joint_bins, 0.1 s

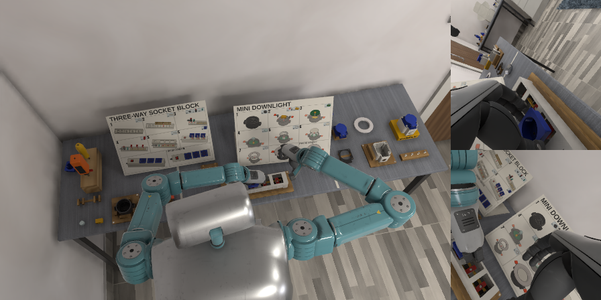R joints 76 85 -71 135 67 -58 35, 411 -297 234, 0 0 -100, 94 34 0, 67, tips 15 6 124, 21 88 125, 4 88 125. L joints 72 -2 -92 83 50 -53 -1, 420 -165 87, 28 8 -96, -4 100 7, 41, tips 15 -17 124, 21 -73 125, 4 -75 125. Torso joints 320. Base. Camera -215 -29 1498, 50 -3 -87, -13 -99 -4

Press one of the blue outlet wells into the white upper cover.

128 128 128 128 128 128 128 178 128 128 128 128 128 128 128 128 128 128 128 128 128 128 128 128 71 128 128 128 128 128 128 128 128 128 128 128 128 128
